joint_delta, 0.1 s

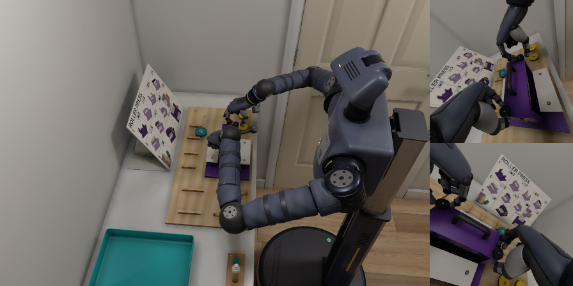R joints 22 59 -28 133 37 -84 51, 453 -261 964, 0 1 -100, 100 -2 0, 32, tips 15 23 125, 24 71 126, 6 70 125, -10 40 66, -22 39 59. L joints 68 18 -79 103 54 -65 28, 482 -87 965, 0 0 -100, -57 82 0, 12, tips 15 -26 125, 15 -64 126, 7 -43 74, -10 -40 66, -22 -39 59. Torso joints 735. Base. Camera 293 947 2147, 14 -67 -73, -98 -20 0

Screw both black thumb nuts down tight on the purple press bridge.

R499501501500501501500501t501499500i500500500m500500500r500500499l500500500 L517503503429698558180488t500482495i503515495m500500497r500500498l501500498 B500500500
